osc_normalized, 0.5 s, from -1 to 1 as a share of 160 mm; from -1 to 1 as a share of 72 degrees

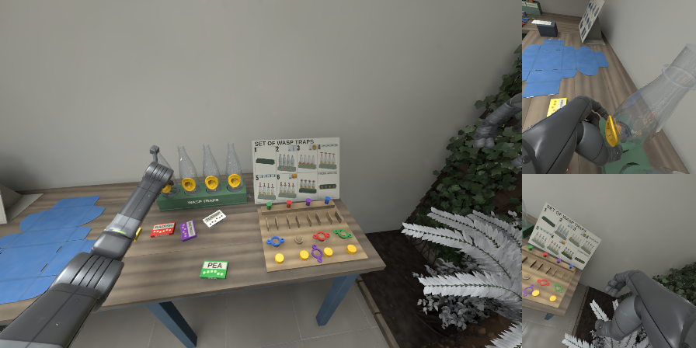R 378 -441 481, 0 0 -100, 100 -8 0, 52, tips 15 13 124, 24 80 125, 7 80 125, -10 40 66, -21 39 59. L 684 415 139, 68 -8 -73, 12 -97 22, 34, tips 16 -14 124, 15 -80 125, 6 -45 63, -10 -43 56, -22 -41 51. Base. Head 0 36. Camera 82 -1 645, 81 0 -59, 0 -100 0

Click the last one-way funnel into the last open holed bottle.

[0.000, 0.000, 0.000, 0.000, 0.000, 0.000, -0.08, 0.000, 0.000, 0.000, 0.000, 0.000, 0.000, 0.000, 0.000, 0.000, 0.000, 0.000, 0.000, 0.000, 0.000, 0.000, 0.010, 0.003, 0.010, 0.000, 0.000, 0.000, 0.62, -0.011, 0.000, 0.000, 0.000, 0.000, 0.000, 0.000, 0.000, 0.000, 0.000, 0.000, 0.000, 0.000, 0.000, 0.000, 0.000, 0.000, 0.000, 0.000, 0.000]
